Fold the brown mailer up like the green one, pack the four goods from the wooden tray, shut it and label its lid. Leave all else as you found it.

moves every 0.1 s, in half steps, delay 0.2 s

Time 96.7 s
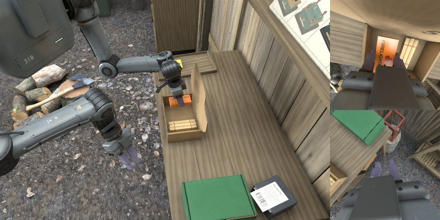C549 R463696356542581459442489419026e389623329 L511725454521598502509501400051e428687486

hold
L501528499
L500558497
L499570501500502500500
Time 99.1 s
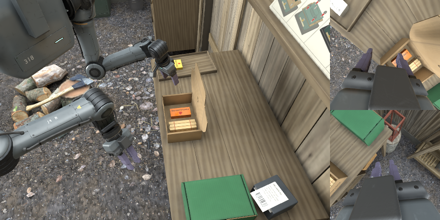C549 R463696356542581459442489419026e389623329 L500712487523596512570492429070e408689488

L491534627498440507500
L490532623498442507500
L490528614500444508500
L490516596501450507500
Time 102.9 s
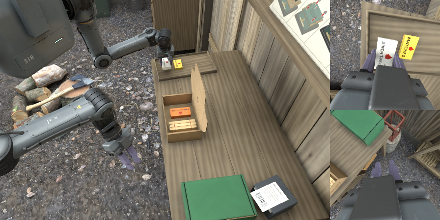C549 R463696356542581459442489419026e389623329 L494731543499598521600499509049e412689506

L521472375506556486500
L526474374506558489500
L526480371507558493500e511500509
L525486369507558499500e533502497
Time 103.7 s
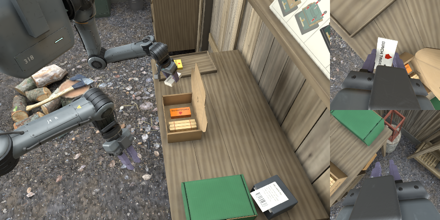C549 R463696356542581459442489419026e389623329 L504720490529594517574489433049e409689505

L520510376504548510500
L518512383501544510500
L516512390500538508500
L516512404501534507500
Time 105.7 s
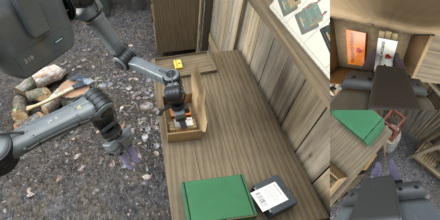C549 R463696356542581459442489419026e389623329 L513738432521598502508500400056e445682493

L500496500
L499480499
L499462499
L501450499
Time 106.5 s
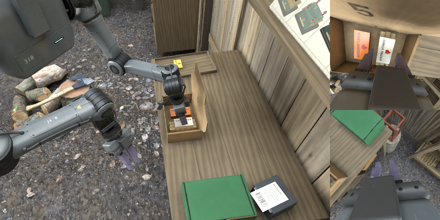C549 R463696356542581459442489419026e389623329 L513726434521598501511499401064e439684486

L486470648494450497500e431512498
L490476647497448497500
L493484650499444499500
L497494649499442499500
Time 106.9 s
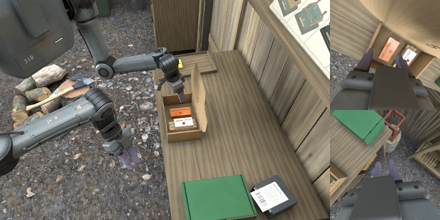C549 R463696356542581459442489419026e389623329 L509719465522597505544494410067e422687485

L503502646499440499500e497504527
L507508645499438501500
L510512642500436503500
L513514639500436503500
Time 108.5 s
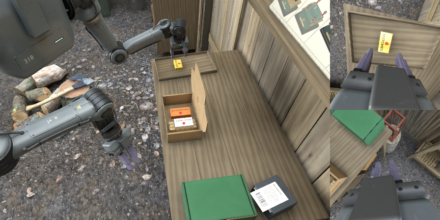C549 R463696356542581459442489419026e389623329 L513723547498598521599499511067e432685511

L498564515500500500500
L500562506
L500554503500500500497
L499532501
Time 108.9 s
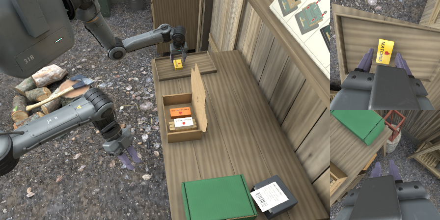C549 R463696356542581459442489419026e389623329 L512737552497598521599500512064e429685518

L500510500499500499497
hold
L501500499500500500497
hold
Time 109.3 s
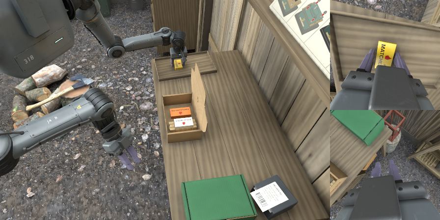C549 R463696356542581459442489419026e389623329 L512743552497598520599500512058e428684521

L500498500500500500497
hold
L500500500500500500497
hold
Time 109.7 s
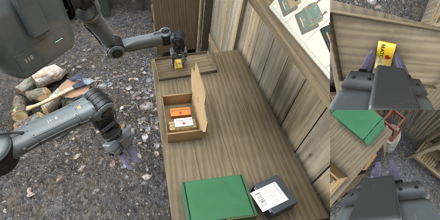C549 R463696356542581459442489419026e389623329 L512743552497598521599500512052e428684521

L500500500500500500497
hold
L500500500500500500497
hold
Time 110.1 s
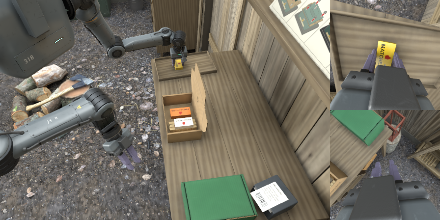C549 R463696356542581459442489419026e389623329 L512743552497598520599500512046e428684521

L500498500
L500482500
L500464500
L501442499
L498428491501504499500
L491444449502524496500
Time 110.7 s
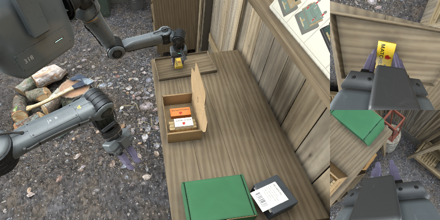C549 R463696356542581459442489419026e389623329 L512739552497598521599500512045e428684519

L482468400505546493500
L479480376506556492500e441518451
L485478376506560492500e450512459
L493474379507562493500e459506473
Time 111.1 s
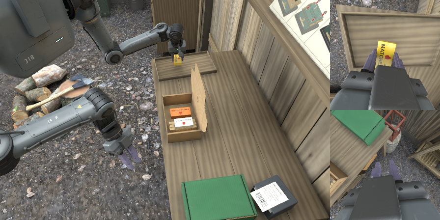C549 R463696356542581459442489419026e389623329 L511727541505597522600497494045e424687511

L497474378507562493500e471502480
L502478374507562496500
L507482374506562500500
L512488373506562503500
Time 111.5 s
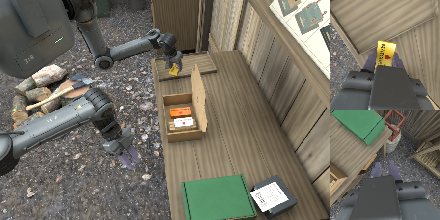C549 R463696356542581459442489419026e389623329 L508722514521595522586493450045e414689504

L512496370503562506500
L509508376502558509500
L506514381501552510500e532496452
L504516394499546511500
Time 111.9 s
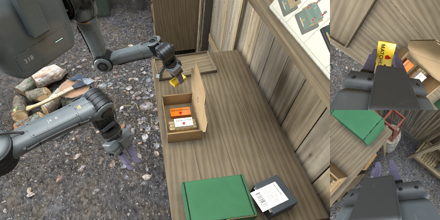C549 R463696356542581459442489419026e389623329 L510719487528595514554497416045e417689499

L502518404499540511500
L501520418498534510500
L500518435497526508500
L498510462498514504500
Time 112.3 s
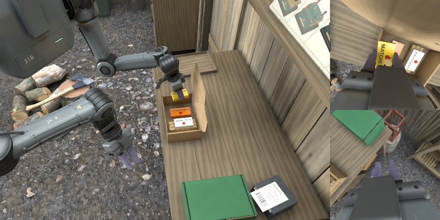C549 R463696356542581459442489419026e389623329 L511722463524597506521501402045e424688490

hold
hold
L501500501
L501506499
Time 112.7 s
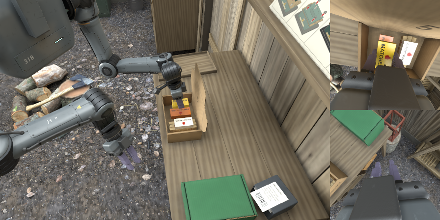C549 R463696356542581459442489419026e389623329 L511725454521598502509500400045e427687487

L503534497500502500500
L501562499
L500564503
L499550501499500501515
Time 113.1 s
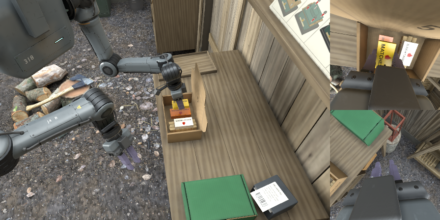C549 R463696356542581459442489419026e389623329 L511728453521598502508500400045e428687491

L499528499
hold
hold
hold
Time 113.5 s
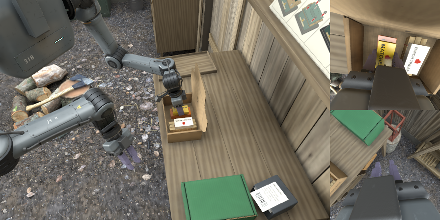C549 R463696356542581459442489419026e389623329 L511738453520598502508500400045e433686502

hold
L500496500
L500480500
L500462500
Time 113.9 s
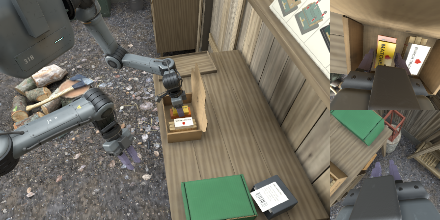C549 R463696356542581459442489419026e389623329 L511738453520598502508500400060e433686502

L501448499
L499442499e476502430
L480440499e464500425
L466448501e454498434
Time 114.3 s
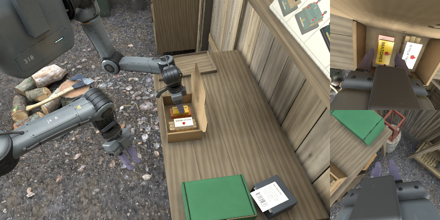C549 R463696356542581459442489419026e389623329 L511730453520598501508500400060e429687494

L472470502e469498463
Le491500490
L501498501
hold
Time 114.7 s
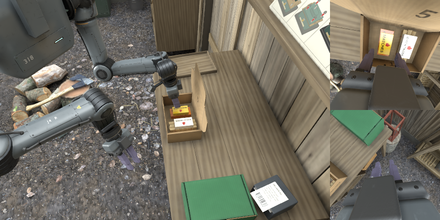C549 R463696356542581459442489419026e389623329 L506721453520598501508500400060e421687480

hold
hold
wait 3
B500499503
B501497511
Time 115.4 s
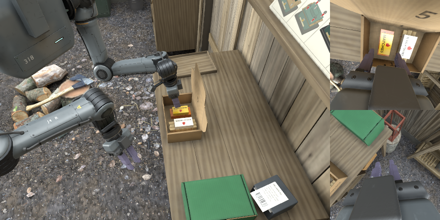C549 R463696356542581459442489419026e389623329 L506721453520598502508500400060e421687480

B502495523
B503492536
L500500500 B504490547
B506488556
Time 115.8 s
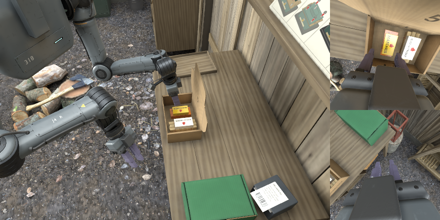C549 R467696359544581461446489416026e393623329 L505721458520598502513500401060e420687481

B507486564
B507485570
B507484574
B507483576
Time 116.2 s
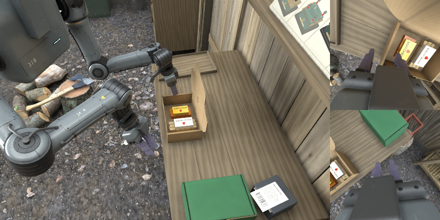C549 R482696372550581470462489408026e412623329 L501720477520598506530500405060e414687484

B507483576
B507484573
B507486568
B506487562
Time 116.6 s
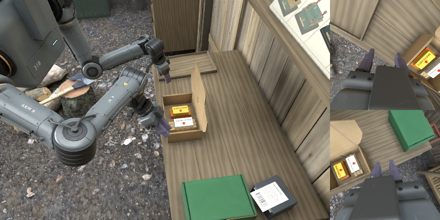C549 R496696393556581482484489402026e438623335 L491721499518598510551500414060e404687485

B505488554
B504490544
B503493533
B502496521
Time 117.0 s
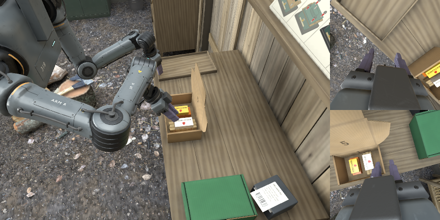C549 R504696411558581492502489401026e459623344 L480721514515598513566500425060e396687485

B501498509
hold
hold
hold
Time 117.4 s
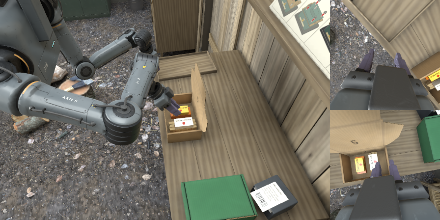C549 R506696417558581496508489401026e466623349 L476721519515598514570500429060e393687485

hold
R507496484504478510514e485478439 L530494491507520484497
R515490469509456520500 L559486481515540467500
R522484463513448519500 L563484473513546465500
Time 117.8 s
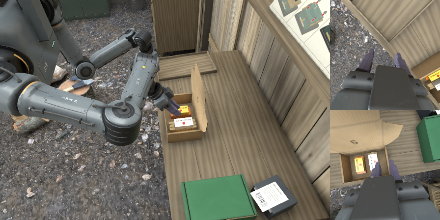C549 R505696417558582497510490401026e466623348 L477720518517598515569499427060e393687485

R525484471515450515500 L555484474509548470500e469476666
R529486471515450513500 L555482474507550472497e475456663
R540488462519440511500 L562476463503560468500
R554488456524430507500 L572468457500574464497
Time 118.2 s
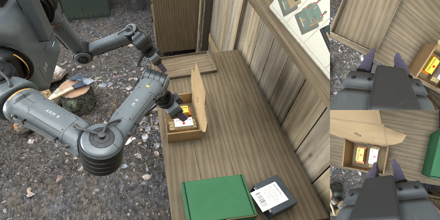C549 R510693409542588523545502411040e457618326 L490717513544589513539495408054e387685514

R564494455530428497500 L576462455499580466500
R566502461534432489500 L574456455497582468497
R561514471535436480500e515512525 L570454457493584472500
R553520482535444474500e528518543 L564458459493582476497
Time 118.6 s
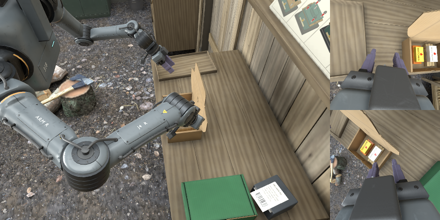C549 R522692400521581555583516446040e451617317 L505710504564575484484492402048e388675537

R541524486533456473500e530526547 L558460463491576480500
R530524491527466475500 L551464468491570484497
R516514493515480485500 L541470474493560488500
L531474481494546490497
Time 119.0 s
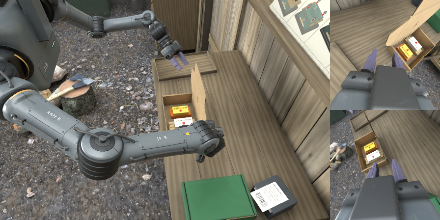C549 R534697395506560580599505488040e457623328 L520701495550562440426495433042e412663541

L518484489496526496500
hold
hold
hold
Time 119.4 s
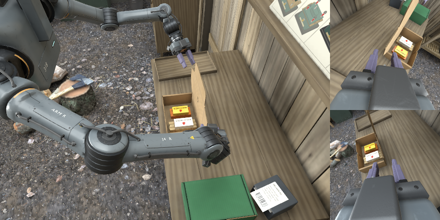C549 R535697395505558582600504491040e458623329 L524697492538558428413496451039e424655538

hold
R500500500
R500508510 L504508490
R501522530 L513522473
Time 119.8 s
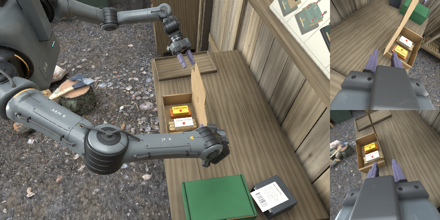C549 R534697395505558582600504491040e458623329 L524697492538559429413496450039e425655538

R500530544 L518530461
R500530544 L518532461
R498526536 L504528464
R489520528 L482518465
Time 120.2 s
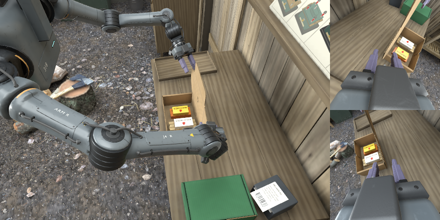C549 R534702402505558581600504491040e459626333 L527702486538559429413496450039e427656535

R487514519500500500460 L475512473500500500461
L483506489
R500500502
hold
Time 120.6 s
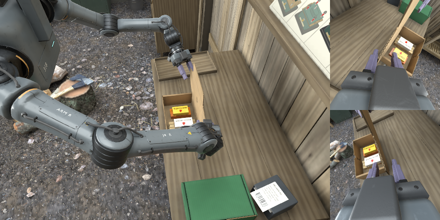C549 R532706407505558582600504491040e459629335 L524706480538559429413496450040e425659532

R500500500
hold
hold
hold
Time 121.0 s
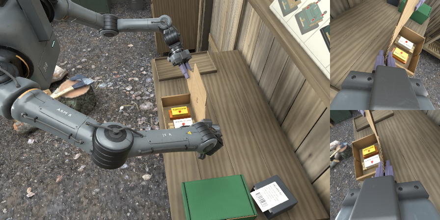C549 R532706408505557582600504491007e459629336 L524706479538558428413496451007e424660532

R494504500498514498500 L498502498502486498500
R486504501498538496500e442534420 L492504494502466496500
R474504501498556494500 L481504489502454494500
R472504503500562494500 L479504487502448494500
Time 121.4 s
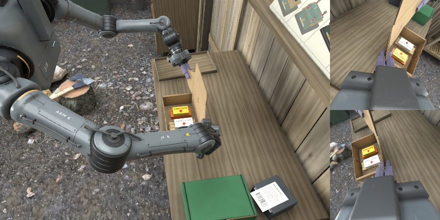C549 R532706408512558581599503484007e458630333 L524706479543559432417497445006e422662533

R474504507502564496500 L483504487502446494500
R476504511502566496500 L487504485500444494500
R479504515502566496500 L489504484498444494500
R481504517504566496500e481544513 L491504482498444494500
